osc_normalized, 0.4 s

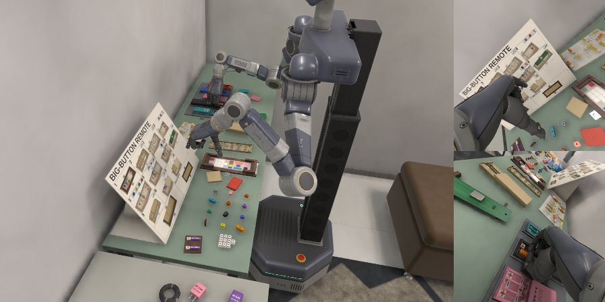R 465 -277 16, 1 0 -100, 1 100 0, 0, tips 17 41 104, 19 54 109, 6 44 74, -10 40 66, -21 39 59. L 388 329 204, 1 0 -100, -99 10 -1, 72, tips 15 12 123, 15 -106 124, 6 -44 74, -10 -40 66, -22 -39 60. Base. Camera 164 1177 915, 13 -76 -63, -98 -19 3

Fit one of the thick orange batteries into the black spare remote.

[0.001, -0.002, -0.021, 0.000, 0.000, 0.000, 1.00, 0.003, -0.012, -0.002, -0.001, 0.003, -0.007, 0.000, 0.000, 0.000, 0.000, 0.003, -0.007, 0.000, 0.000, 0.000, 0.000, 0.000, 0.000, 0.000, 0.000, 0.000, -0.50, 0.000, 0.000, 0.000, 0.000, 0.000, 0.000, 0.000, 0.000, 0.000, 0.000, 0.000, 0.000, 0.000, 0.000, 0.000, 0.000, 0.000, 0.000]
